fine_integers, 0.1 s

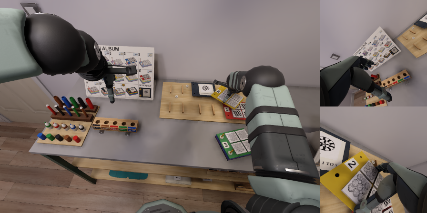R 600 -526 856, 0 0 -100, 54 -84 0, 81, tips 13 -20 98, 18 96 100, 3 98 101, -13 109 92. L 475 59 1153, 0 0 -100, -100 0 0, 81, tips 13 10 103, 18 -89 104, 3 -89 105, -11 -90 102. Base. Camera 129 -19 1458, 62 -13 -77, -21 -98 0
59973,-52639,85560,30150,8804,-28,8060,1255,-1969,9780,1751,9564,10025,348,9809,10063,-1266,10934,9229,47495,5923,115289,-22203,22206,43,8060,1261,1029,10332,1775,-8900,10427,336,-8949,10526,-1056,-9013,10209,0,0,0

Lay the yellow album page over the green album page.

59387,-52352,85691,30052,9136,-49,8060,1261,-1163,10111,1744,8976,10247,343,9435,10169,-1260,10952,9216,47609,6056,115221,-22216,22217,24,8060,1260,1028,10332,1776,-8900,10427,336,-8949,10526,-1057,-9013,10209,0,0,0
